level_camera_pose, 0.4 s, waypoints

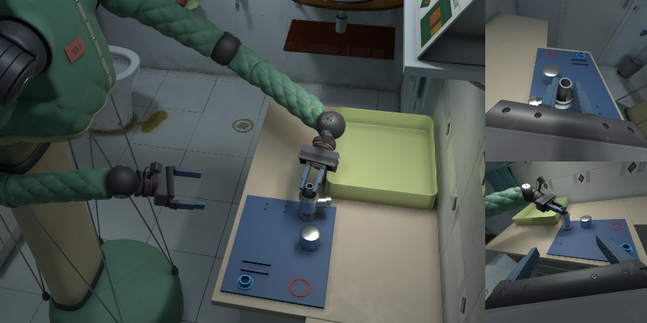R -157 1085 1044, 94 31 13, 14 0 -99, 110. L 154 1144 1099, -37 41 -83, -91 2 41, 28. Camera 2050, -2 69 73, 100 3 0
R461771511594531513514500401110 L538786525463541417409502541028

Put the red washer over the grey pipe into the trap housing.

L538786525463541417409502541044
